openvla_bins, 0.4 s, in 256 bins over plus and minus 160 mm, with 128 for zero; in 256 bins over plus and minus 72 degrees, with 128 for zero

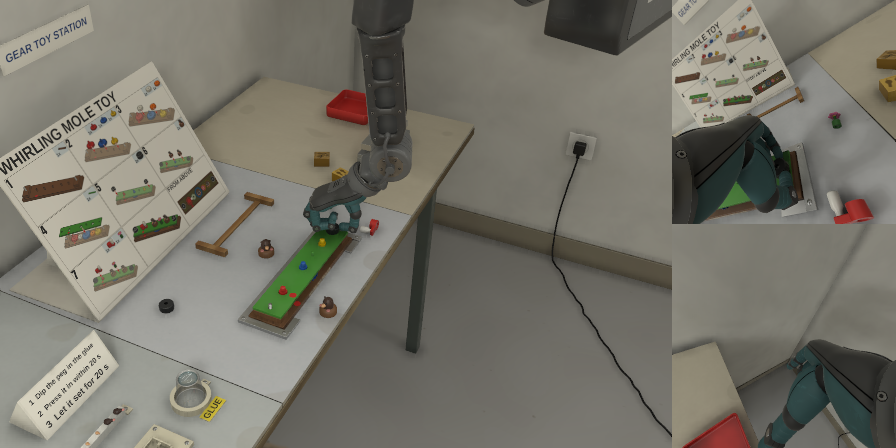R 88 -504 1798, -21 91 36, -14 -39 91, 72, tips 15 -12 123, 16 105 124, 6 44 75, -10 40 66. L -6 15 1394, 0 79 61, 98 12 -16, 10, tips 18 -29 106, 18 -65 107, 7 -43 73, -10 -40 65. Base. Camera 862, 1 -80 -59

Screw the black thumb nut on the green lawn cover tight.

128 128 128 128 128 128 191 128 128 128 128 128 128 128 128 128 128 128 128 127 128 129 127 182 170 0 128 119 124 130 136 124 128 128 125 128 128 125 128 128 128
